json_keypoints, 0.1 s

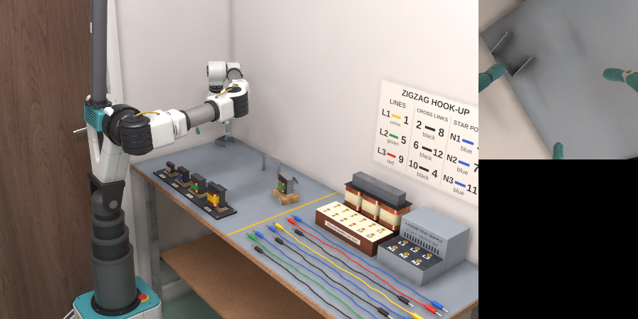R 600 200 914, 8 17 -98, -82 -55 -17, 144, tips 0 -86 200, 65 37 199, -65 37 199. Base. Camera -622 -1761 1837, 51 75 -42, 82 -57 0
{"arm": {"points": [590.0, 179.0, 1031.5, 667.2, 244.8, 927.4, 532.7, 155.1, 900.1], "thumb": [0.0, -85.9, 199.8], "index": [64.6, 36.8, 199.3], "middle": [-64.8, 37.5, 199.4]}, "base": [0.0, 0.0, 0.000]}

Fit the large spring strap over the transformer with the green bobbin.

{"arm": {"points": [624.2, 221.7, 1020.6, 709.1, 279.7, 918.8, 565.0, 212.5, 888.8], "thumb": [0.0, -81.8, 199.8], "index": [64.5, 37.0, 199.6], "middle": [-64.1, 37.0, 200.0]}}
